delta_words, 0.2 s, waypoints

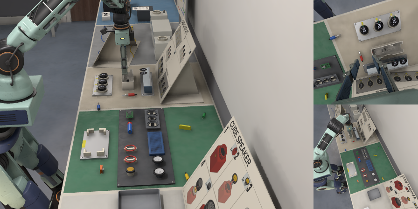R -159 768 1817, 1 100 1, -7 -1 100, 50. Base. Camera 894, -1 47 88, 100 2 0

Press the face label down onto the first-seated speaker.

R left 8 up 32 near 28 tipaway 0 B500500500
